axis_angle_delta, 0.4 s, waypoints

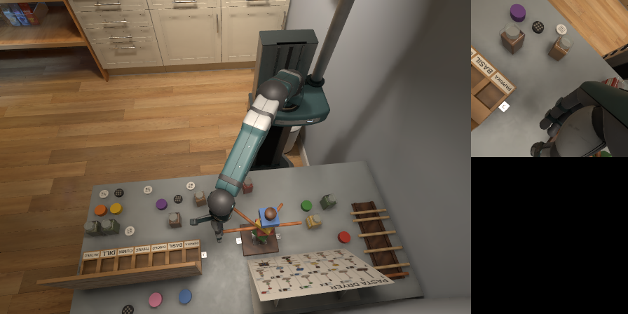R 631 -345 206, 61 2 -79, -79 -2 -61, 20, tips 15 30 125, 21 65 126, 5 65 126. Base. Camera 849 -336 1115, -51 8 -86, 9 99 3

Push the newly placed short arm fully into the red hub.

position: 0.0 2.4 -0.1; rotation: 0.20 0.92 -0.32 0.2; gripper: 2.0; thumb: 0.0 0.0 0.0; index: 0.0 0.0 0.0; middle: -0.1 -0.1 0.0
base: 0.0 0.0 0.0
